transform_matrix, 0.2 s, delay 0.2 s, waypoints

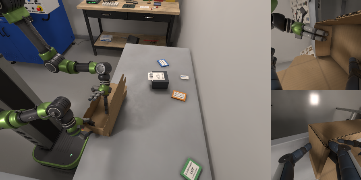R 501 -117 37, 33 38 -87, -10 92 37, 15, tips 0 -19 144, 12 15 145, -12 13 145. L 533 -20 103, 4 -97 -25, 15 25 -95, 126, tips 0 94 135, 12 -101 129, -12 -101 129. Base. Camera 803 -412 753, -11 65 -75, 99 17 0
right matrix: -0.940 -0.096 0.327 0.501 0.038 0.924 0.380 -0.117 -0.339 0.370 -0.865 0.037; gripper: 0.015; thumb: 0.000 -0.019 0.144; index: 0.012 0.015 0.145; middle: -0.012 0.013 0.145
left matrix: -0.987 0.155 0.044 0.533 -0.003 0.255 -0.967 -0.020 -0.161 -0.955 -0.251 0.103; gripper: 0.126; thumb: 0.000 0.094 0.135; index: 0.012 -0.101 0.129; middle: -0.012 -0.101 0.129
base: 0.000 0.000 0.000

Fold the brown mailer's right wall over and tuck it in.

right matrix: -0.938 -0.161 0.308 0.501 0.035 0.837 0.546 -0.119 -0.346 0.523 -0.779 0.049; gripper: 0.000; thumb: 0.000 0.005 0.135; index: 0.012 0.000 0.138; middle: -0.012 -0.005 0.137
left matrix: -0.989 0.144 0.033 0.532 -0.002 0.206 -0.979 -0.023 -0.148 -0.968 -0.204 0.092; thumb: 0.000 0.117 0.110; index: 0.012 -0.103 0.128; middle: -0.012 -0.103 0.128
base: 0.000 0.001 0.000
